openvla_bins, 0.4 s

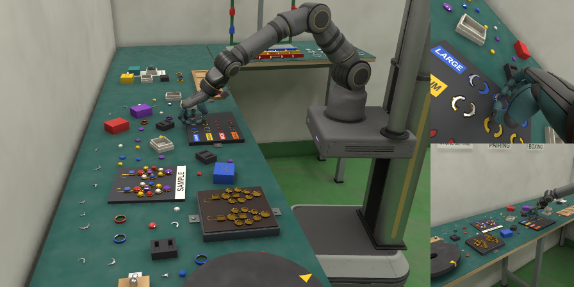R -69 -57 1226, 0 90 44, -100 2 -4, 8, tips 15 24 90, 15 53 92, 6 37 54. Base. Camera 504, 0 -90 -45

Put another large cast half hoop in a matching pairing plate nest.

128 128 128 128 128 128 30 127 124 129 128 131 129 128 128 128 128 128 128
